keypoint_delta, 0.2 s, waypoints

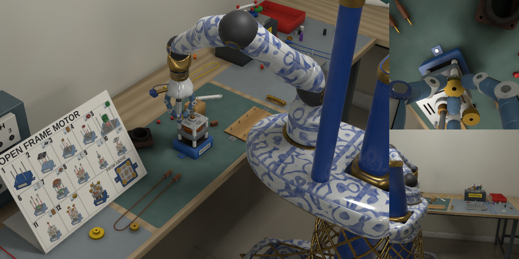R -48 1120 1517, -1 100 -1, 4 1 100, 20, tips 0 -18 146, 16 9 146, -16 9 146. Base. Camera 1257, 0 61 79, 100 0 0

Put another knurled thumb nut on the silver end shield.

R500499500500500495500501504t500498500i500501500m499501500 B500500500
